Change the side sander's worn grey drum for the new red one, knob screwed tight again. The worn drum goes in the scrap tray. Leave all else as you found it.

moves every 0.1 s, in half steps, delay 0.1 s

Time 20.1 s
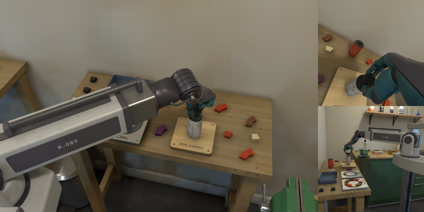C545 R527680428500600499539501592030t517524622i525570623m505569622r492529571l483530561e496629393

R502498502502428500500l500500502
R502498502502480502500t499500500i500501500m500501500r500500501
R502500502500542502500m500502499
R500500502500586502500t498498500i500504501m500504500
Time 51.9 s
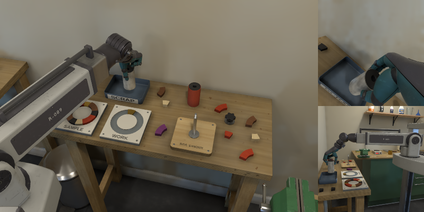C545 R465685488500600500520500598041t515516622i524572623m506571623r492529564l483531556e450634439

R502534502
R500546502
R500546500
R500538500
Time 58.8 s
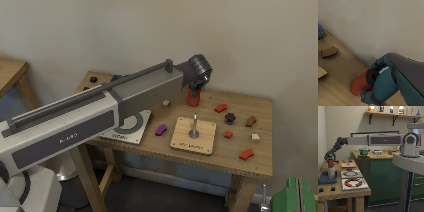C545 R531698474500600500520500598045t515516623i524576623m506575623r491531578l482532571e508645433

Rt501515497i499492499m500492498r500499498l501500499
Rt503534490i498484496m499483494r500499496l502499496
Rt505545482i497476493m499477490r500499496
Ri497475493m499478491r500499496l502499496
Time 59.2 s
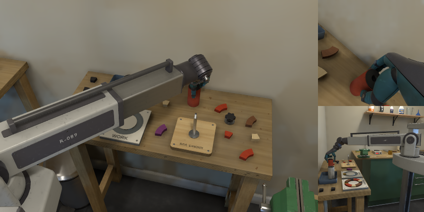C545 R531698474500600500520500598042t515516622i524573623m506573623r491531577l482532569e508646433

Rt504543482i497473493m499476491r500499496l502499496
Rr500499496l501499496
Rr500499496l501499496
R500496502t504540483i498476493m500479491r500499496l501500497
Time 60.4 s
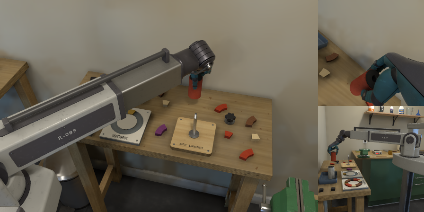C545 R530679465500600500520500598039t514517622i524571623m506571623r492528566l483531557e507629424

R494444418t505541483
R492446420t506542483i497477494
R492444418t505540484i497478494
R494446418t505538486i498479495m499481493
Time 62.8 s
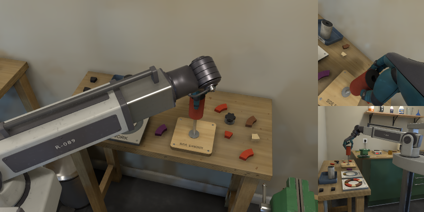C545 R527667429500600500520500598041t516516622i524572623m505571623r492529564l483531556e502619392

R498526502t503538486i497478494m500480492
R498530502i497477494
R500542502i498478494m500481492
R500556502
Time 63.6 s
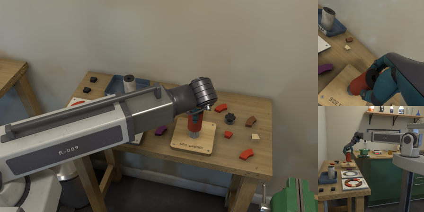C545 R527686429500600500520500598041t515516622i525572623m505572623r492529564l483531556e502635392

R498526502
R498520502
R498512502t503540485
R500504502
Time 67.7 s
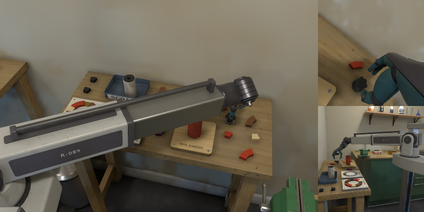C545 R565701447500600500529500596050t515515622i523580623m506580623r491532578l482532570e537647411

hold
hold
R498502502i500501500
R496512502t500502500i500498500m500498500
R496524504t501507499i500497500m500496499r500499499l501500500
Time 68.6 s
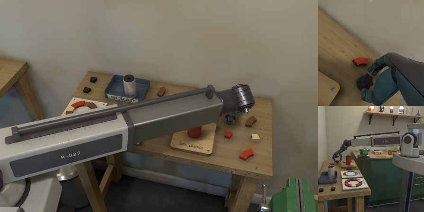C545 R564708447500600500529500596046t515518622i524579623m506578623r491531578l482532570e537654411

Rt500497501r500501500
Rt500499501i500498500m500499500r500500501
Rt500506500i500493500m500492500
Rt500510500i500490500m500489500
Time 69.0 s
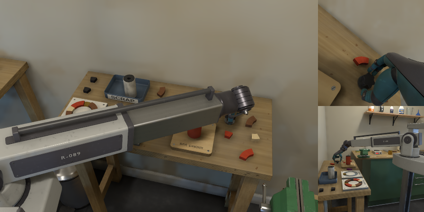C545 R564709447500600500529500596044t515518622i524577623m506577623r491532578l482532570e537655411

Rt500504499i500498500m500499500r500500499
R498500502t502518495i499493499m499494498r500499497l501500498
Rt504534486i498484496m499485494r500499496l502499496
Rt505541480i497477494m499479491r500499496
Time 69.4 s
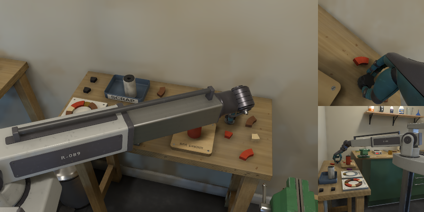C545 R564709447500600500529500596032t515525621i524571623m506571623r491531578l482532570e537655411

Rt505539480i497477493r500499496l502499496
Rt505541479i497474492m499476490r500499496l501499496
Rr500499496l501499496
Rm500477490r500499496l501500496
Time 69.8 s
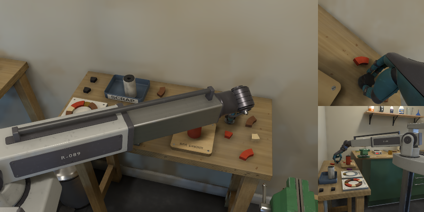C545 R564709447500600500529500596029t515526621i524571623m505570622r491530573l483531564e537655411

Rt505541479i496476493m500478491r500499496l501500497
Rt505539480i496478494m500479491r500499496l500500497
R498488502t505537482i497479494m499481492r500499496
R498468502t505536483r500500496l500501498
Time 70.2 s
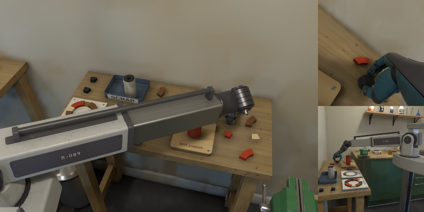C545 R564709447500600500529500596029t515526622i523570623m506570622r492529569l484530559e537655411

R488444496498498500500i498480495m499481493r500500496
R466424485498494500500t505535484m500482493
R447416475500492500500
R431422466500488500500t504534485r500501497
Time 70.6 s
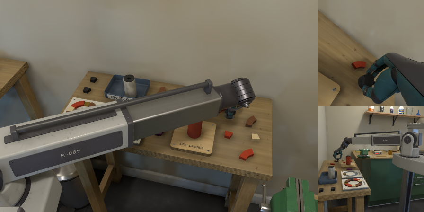C545 R561699446500600500527500596029t515526622i524570623m506570623r492528565l483531557e534646409

R425430464500486502500t504533485i497481495m499482493
R421430462500484502500
R421430462500484502500m499483493
R421430462498484500500
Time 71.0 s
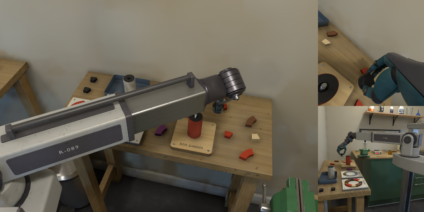C545 R544681437501600500517500599029t515526622i524570623m506570623r492529564l483531556e518629399

R425442464498486500500
R429462466500486502500
R447492475500490504500
R474520489
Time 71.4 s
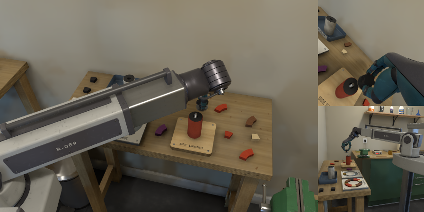C545 R530671430501600500508500600029t515526622i524570623m506570622r492529564l483531556e508622394

R494528500
R500516504
hold
R498500502
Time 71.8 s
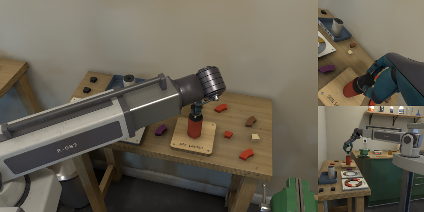C545 R527675428500600500506500600029t515526622i524570623m506570622r492529564l483531556e506625392

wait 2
R500502500
R500506500
R500508500
R498510502
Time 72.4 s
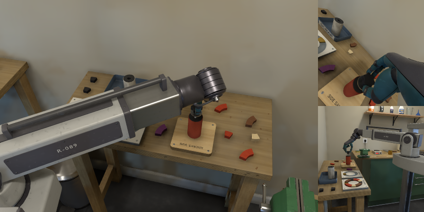C545 R527675428500600500506500600029t515526622i524570623m506570622r492529564l483531556e506626392

R498510502
R498510502
R500510502
R500512502
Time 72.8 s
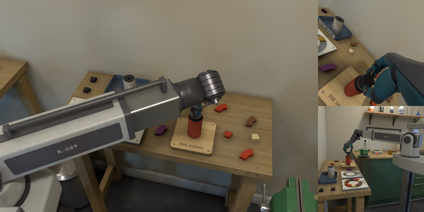C545 R527678428500600500506500600029t515526622i524570623m506570622r492529564l483531556e506628392

R500512502
R500500502
R500498502t505534485i497480495m499482493
hold
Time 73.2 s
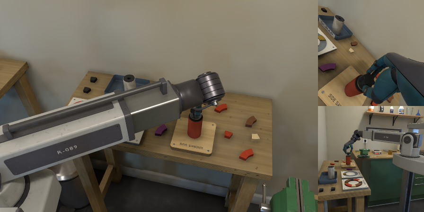C545 R527679428500600500506500600029t515526622i524570623m507570622r492529564l483531556e506629392

hold
hold
hold
R500500502500514498500
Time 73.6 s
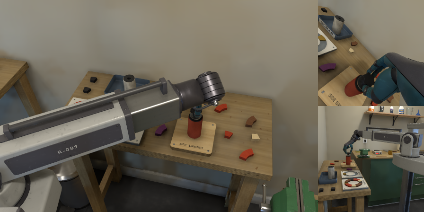C545 R527679428500600500506500600029t516526622i524570623m506570622r492529564l483531556e506629392

R500502504500530498500t503529488i498483496m499485495
R498502504498550500500t502525491i498486497m499488496
R500502504498566500500t501522493i498488498m500490497
R500502502500584500500t501520494i498489498
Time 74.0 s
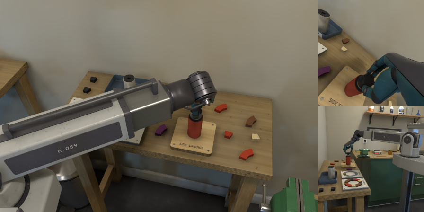C545 R527679428500600499532501595030t516525622i524570623m506570622r492529564l483531556e501629392

R500504502500598498500t501519494i499490498m500491497
R498504502498604498500t502519494i499491498m499492497
R498504500498606500500t503522493i499490498m499491497
R500504502498606500500t504526491i498486497m499487496
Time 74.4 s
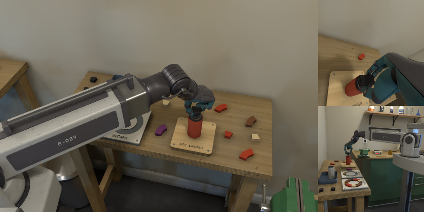C545 R527679428499600500586501552030t514525622i524570623m506570622r492529564l483531556e485629398

R500502502498606498500t504531488i498483496m500485495
R498502502498606498500t504532487i498483496m500484495
R498504502498606500500t503525491i498487497m500488496r500500499
R498504502496606500500t501509498i499496499m499496499l500500501
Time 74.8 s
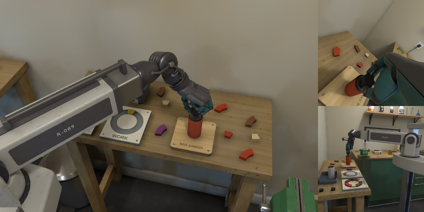C545 R527679428500600501595501468030t514525622i524569623m507570622r492529564l483531556e480629418

R498502502496598500500t501500500i499500500m499500500r499500500l499500500
R498502502498564502500t501500500i500501500r499500500l501500500
Rt501500500m500500499r500500499l501500500
Rt501500500i500501500m500500499r501500500
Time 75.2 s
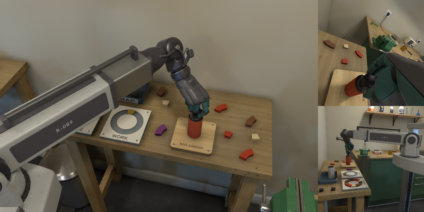C545 R527679428500600501570501429033t514523622i524571623m506571623r492529564l483531556e485629429

R500502502498500500500t501498500i500503500m500502500
R500500502t500495499i500505500m500505500r500500503l500500503
Rt500495499i500504500r499501507l500500505
Rt500497500r499501505l500501510
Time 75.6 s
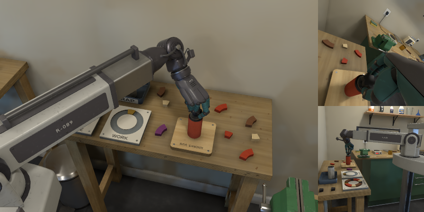C545 R527679428500600500570500429040t515520622i524575623m506575622r492529566l483531558e486629429

R500500502500492500500t500500501l500500506
R500500502500450500500m500500501r500501503
R500500502500406500500r500501503l500500502
R498500502500384500500r500501503l500501502
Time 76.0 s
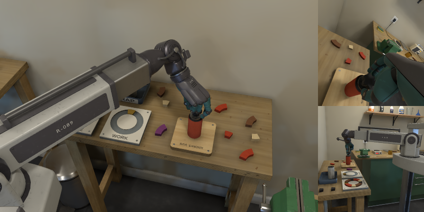C545 R527679428499600500590501456043t515519622i524576623m506577623r492530573l482531565e481629422

R500498502500378500500r499501503l500501502
R500498502502378498500r499501503l500501502
R502498502504382498500l500501502
R502498502504384498500r500500502l500501502
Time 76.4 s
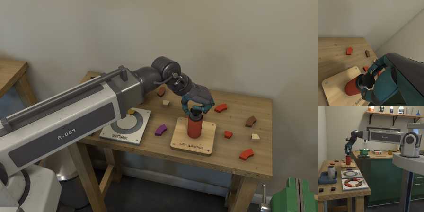C545 R527679428499600498591502541043t515519622i524576623m506577623r491532577l482532567e482629402

R502498504502384500500t500502500i500499500m500498500l500500503
R502498504502380500500t500505500i500496500m500495500l500500503
R502498504504380500500t500505500i500495500m500494500
R500498502504410500500t500505500i500495500
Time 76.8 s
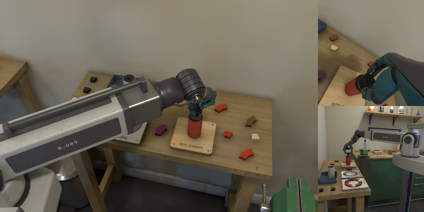C545 R527679428501600498539502592037t515522622i524574623m506573623r491532579l482532570e494629394

R500498502504452502500t501504499i500499500m500498499r500500499
R500498502502518502500t501517495i499494499m500492497r500499496l501500498
R500500502500580502500t502528489i499487497m500487495l501499496
R496500502500614502500t502525491i499489498m500489496r500499496l502499496
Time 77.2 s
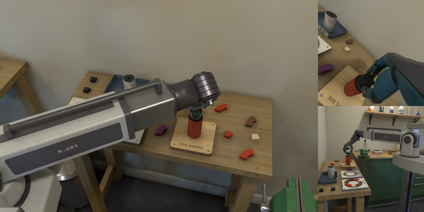C545 R528679428500600499525500597031t515524622i523571623m506570622r491531577l482532569e503629392

R496500502500622500500i499489498m499487496r500499496l502500496
R498500502498622498500t504522493i498490498m499488496r500499496l502500496
R498500504498618498500t504518494i499491498m500490497r500499496l501499496
R498500504498620498500t504515496i499493499m500493498r500499496l500499496
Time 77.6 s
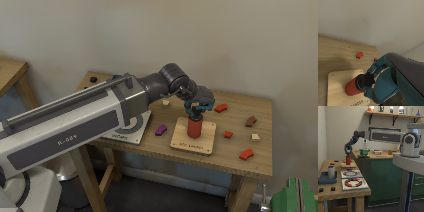C545 R527679428499600500594501534029t513526622i524570623m506569622r491530572l484531562e482629403

R498500504498622498500t504512497i499495500m500494499l501500497
R498500504498622498500t502506499i499498500m500497500r500500499l501500500
R500500504498622498500t500501500i499500500m500500499r500501502l500500502
R500498504498596500500t500500499m500500499
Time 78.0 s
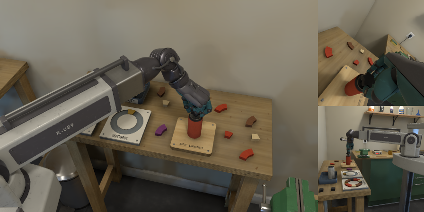C545 R527679428499600501591501459031t513525622i524570623m506570623r492529570l484531560e480629418

R500498504496554500500t501500500i500501500m500501500
R500500504498494500500t501500500m500501500
R500500502498436500500t501499500i500503500m500503500
R500500500500404500500t502495500i500505500m500505500r500500501l500501502
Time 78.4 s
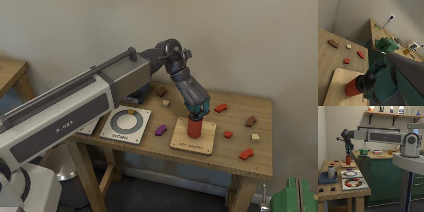C545 R527679428499600500585500447035t513522622i524572623m506572622r491530572l484531562e482629424

R500500502500394500500t502495500m500505500r500501503l499501505
R502498502500394500500t502497500i500502500m500503500l499501505
R502498502502394498500r500501503l499501506
R502498504502394498500m501500500
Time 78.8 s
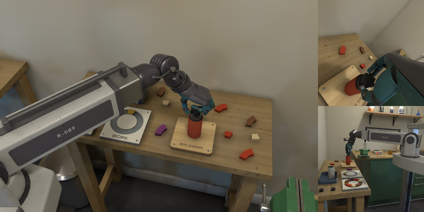C545 R527679428499600499599501512043t515518622i524576623m506576622r491531575l482532566e479629410

R500498504502394500500r500500502
R502498504502394500500t500501500l500501502
R502498502504394500500i500499500
R500498502504394500500t500504500i500495500m500497500
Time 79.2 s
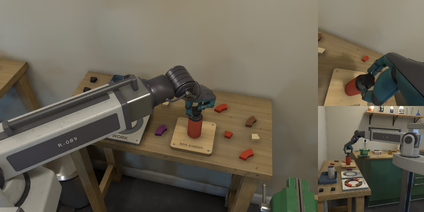C545 R527679428500600498563501578043t515519622i524576623m507576622r491531578l482532570e488629396

R500498504502394500500t500505500i500495500m500496500l500500501
R500498504502424502500i500495500m500496500
R500500504502466502500t500504500m500496500
R500500502t501506499i500496500m500498500r500500499
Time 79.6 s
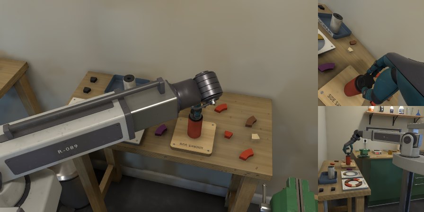C545 R527679428501600500506500600034t515522622i524570623m507572622r491531578l482532570e505629393

Rt502520494i499490498m499492498r500499496l501499497
R500500502500502502500t503526491i498486497m499489496l502499496
R498500502500536502500t502522493i498488497m500491497r500499496
R498500502500584502500t502520494i499487498r500499496l502499496
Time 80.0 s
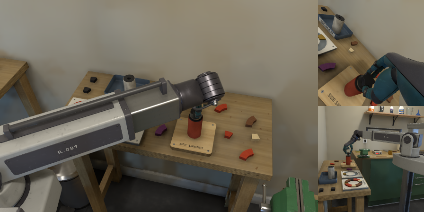C545 R528679428500600500515500599029t515525622i524569623m506569622r492530575l483531567e504629392

R498500502500614500500t502519494i499488498m500493498r500499496l501499496
R498500502500622500500t503517495i499490498m500494499r500499496l501499496
R498502502498620500500t504513497i498492498m500496499r500499496l501499496
R498502502498618498500t504509498i498494499m500498500r500499496l501500497
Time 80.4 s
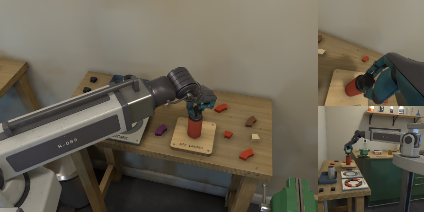C545 R527679428498600500577501563029t513525622i525569623m506569622r492529571l484530562e489629395

R496500502498620498500t504506499i498495499m500499500r500499496
R498500502498622498500t503505499i499496499l500501500
R498502504496624498500t501502500i500497500m500499500r500500499
R498500504496622498500t499500500i500499500r500500501l500500501
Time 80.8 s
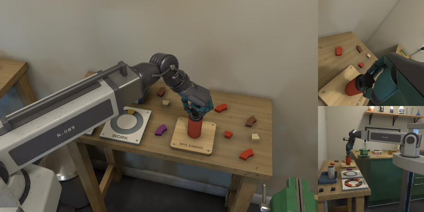C545 R527679428499600501598501482031t514524622i524569623m506570623r492528568l484530559e479629411

R498500504496598498500i500500499m500500499
R500500504498560500500t501500500i500501500m500501500
R500500502498496500500t501500500i500501500
R502500502498430500500t502499500i500501500m500502500
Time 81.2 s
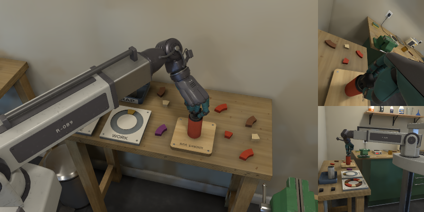C545 R527679428500600501576500435034t512522622i525571623m506571623r492528569l483530560e484629427

R500500502498392500500t502496500i500505500m500505500r500501501l500500501
R500498502500378500500i499506500m500505500r500501503l500500502
R500498502502378500500t501498500i499504500l499501508
R502498502502380498500r499501503
